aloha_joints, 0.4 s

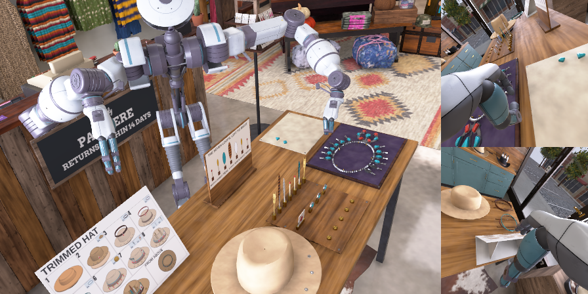R joints 96 59 -46 110 -115 94 -140, 719 -325 389, 0 0 -100, 100 0 0, 119, tips 21 -14 152, 30 130 154, 6 130 155. L joints 107 110 -109 106 122 -42 -61, 408 639 42, 0 -4 -100, -82 57 -2, 10, tips 24 -37 133, 26 -80 135, 9 -54 93. Torso joints 479. Base. Camera 1797 -195 1067, -81 17 -56, 27 96 -10
[1.875, 1.926, -1.902, 1.853, 2.135, -0.727, -1.060, 0.08, 0.024, -0.037, 0.133, 0.026, -0.080, 0.135, 0.009, -0.054, 0.093, 1.672, 1.023, -0.795, 1.925, -2.012, 1.638, -2.440, 1.00, 0.021, -0.014, 0.152, 0.030, 0.130, 0.154, 0.006, 0.130, 0.155, 0.479, 0.000, 0.000, 0.000]

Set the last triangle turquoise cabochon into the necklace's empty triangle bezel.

[1.886, 1.851, -1.905, 1.899, 2.185, -1.032, -1.485, 0.08, 0.024, -0.036, 0.133, 0.026, -0.080, 0.135, 0.009, -0.054, 0.093, 1.672, 1.022, -0.796, 1.924, -2.012, 1.638, -2.441, 1.00, 0.021, -0.014, 0.152, 0.030, 0.130, 0.154, 0.006, 0.130, 0.155, 0.479, 0.000, 0.000, 0.000]
